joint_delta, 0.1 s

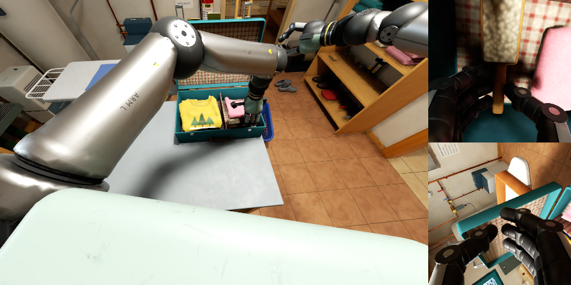R joints 116 48 -119 86 -15 16 -63, 771 -166 307, 62 64 -45, -49 -13 -86, 4, tips 0 -12 145, 23 10 147, 0 10 147, -23 10 147. L joints 104 -15 -124 56 -65 31 0, 592 -87 47, 0 1 -100, 96 27 1, 11, tips 0 14 144, 23 -16 147, 0 -15 146, -23 -14 146. Torso joints 703. Base. Head 8 58. Camera 124 7 575, 52 8 -85, 14 -99 0

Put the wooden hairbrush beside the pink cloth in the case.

R500500500500500500500501t500500500i500500500m500500500r500500500 L495498498498503497501489t500487494i500507498m500506498r500507497 B500500500
